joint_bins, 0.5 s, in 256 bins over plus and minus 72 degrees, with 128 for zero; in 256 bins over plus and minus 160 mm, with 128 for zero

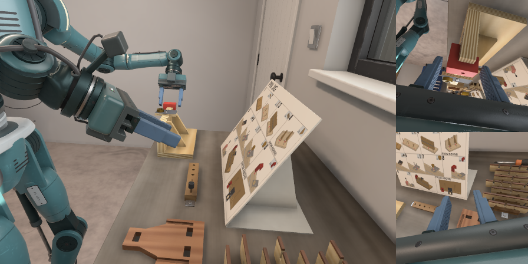R joints 38 83 -51 131 34 -35 -129, 479 -270 1084, 81 29 -51, 34 -94 1, 39. L joints 31 53 -22 80 97 -96 94, 451 331 970, -6 -64 -77, 100 -10 0, 65. Torso joints 485. Base. Camera 504 -650 1240, 6 93 -37, 100 -5 5

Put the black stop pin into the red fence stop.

128 128 128 128 128 128 128 91 135 124 128 153 120 133 122 116 128 128 128 128
